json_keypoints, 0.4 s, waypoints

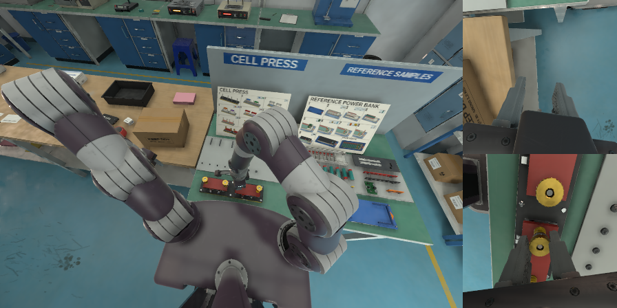R 284 25 911, 0 -2 -100, 95 32 0, 27. L 269 411 989, 15 -10 -98, -96 23 -17, 39. Base. Camera 9 14 1641, 52 9 -85, 16 -99 0
{"right": {"points": [283.1, 28.2, 1031.4, 261.2, 17.9, 911.5, 306.0, 33.1, 911.3]}, "left": {"points": [251.1, 422.8, 1107.4, 240.8, 417.8, 984.4, 297.4, 404.0, 994.4]}, "base": [0.0, 0.0, 0.000]}

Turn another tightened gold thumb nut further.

{"right": {"points": [282.8, 27.3, 1031.2, 253.3, 25.7, 911.3, 312.0, 24.2, 911.2]}, "left": {"points": [251.5, 422.5, 1107.8, 240.8, 417.3, 984.8, 297.3, 403.2, 994.6]}, "base": [0.1, 0.1, -0.001]}
